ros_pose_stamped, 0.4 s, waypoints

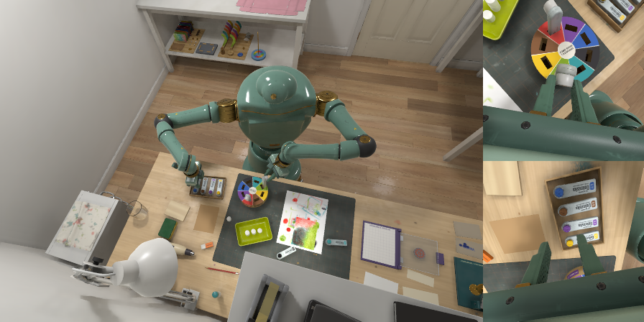R 436 -401 931, 0 0 -100, -99 14 0, 38. L 422 -57 908, 19 -49 -85, -94 -35 0, 23. Base. Camera 921 -103 2060, -46 -7 -89, 2 100 -9
right_pose: {position: {x: 0.4364, y: -0.4006, z: 0.9311}, orientation: {x: 0.654, y: -0.756, z: -0.003, w: 0.001}}
right_gripper: {position: 0.0382}
left_pose: {position: {x: 0.4216, y: -0.0573, z: 0.9075}, orientation: {x: 0.791, y: -0.547, z: 0.225, w: 0.156}}
left_gripper: {position: 0.0232}
base: {forward: 0.0000, left: 0.0000, turn_left: 0.000}

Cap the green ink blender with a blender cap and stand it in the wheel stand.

right_pose: {position: {x: 0.4363, y: -0.4004, z: 0.9312}, orientation: {x: 0.654, y: -0.756, z: -0.003, w: 0.000}}
left_pose: {position: {x: 0.4229, y: -0.0668, z: 0.8926}, orientation: {x: 0.787, y: -0.552, z: 0.224, w: 0.161}}
left_gripper: {position: 0.0000}
base: {forward: -0.0005, left: -0.0003, turn_left: -0.001}
